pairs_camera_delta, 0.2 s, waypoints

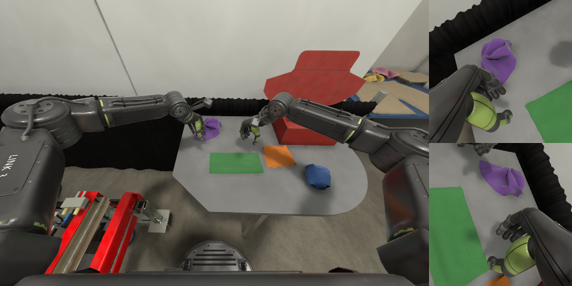R 159 -16 649, 11 75 65, -62 -46 64, 41, tips 15 19 124, 21 75 126, 4 75 126, -13 76 121, -28 78 109. L -57 -34 657, 25 80 55, -6 58 -81, 29, tips 15 -25 124, 21 -69 125, 4 -69 125, -12 -70 122, -28 -71 109. Base. Head 0 48. Camera 1359, 0 -67 -74

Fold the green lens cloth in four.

R: position x=-9 y=+9 z=-2 rotation rx=+0.9 ry=-5.6 rz=-4.3 grip=+1 thumb thumb_x=+0 thumb_y=+0 thumb_z=+0 index index_x=+0 index_y=+0 index_z=+0 middle middle_x=+0 middle_y=+0 middle_z=+0 ring ring_x=+0 ring_y=+0 ring_z=+0 little little_x=+0 little_y=-1 little_z=+0 | L: grip=+1 thumb thumb_x=+0 thumb_y=+0 thumb_z=+0 index index_x=+0 index_y=+0 index_z=+0 middle middle_x=+0 middle_y=+0 middle_z=+0 ring ring_x=+0 ring_y=+0 ring_z=+0 little little_x=+0 little_y=+1 little_z=+0 | base forward=+0 left=+0 turn_left=+0.0
